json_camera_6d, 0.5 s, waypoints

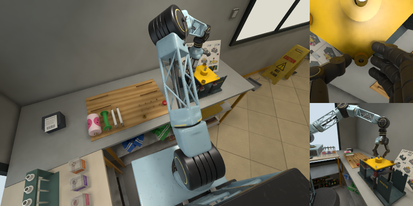R 299 -291 1044, 0 61 79, -51 69 -52, 37, tips 0 -32 175, 30 28 178, 0 29 178, -30 28 178. Base. Head -19 53. Camera 888, 0 -60 -80
{"arm": {"position": [0.299, -0.291, 1.044], "rotation": [0.863, 0.400, -0.309, -0.505, 0.685, -0.524], "gripper": 0.037, "thumb": [0.000, -0.032, 0.175], "index": [0.030, 0.028, 0.178], "middle": [0.000, 0.029, 0.178], "ring": [-0.030, 0.028, 0.178]}, "base": [0.000, 0.000, 0.000], "head": [-0.335, 0.927]}

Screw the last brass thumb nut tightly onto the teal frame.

{"arm": {"position": [0.299, -0.302, 1.028], "rotation": [0.863, 0.400, -0.308, -0.505, 0.686, -0.524], "gripper": 0.042, "thumb": [0.000, -0.034, 0.176], "index": [0.030, 0.031, 0.178], "middle": [0.000, 0.032, 0.178], "ring": [-0.030, 0.031, 0.178]}, "base": [0.000, 0.000, 0.000], "head": [-0.335, 0.927]}
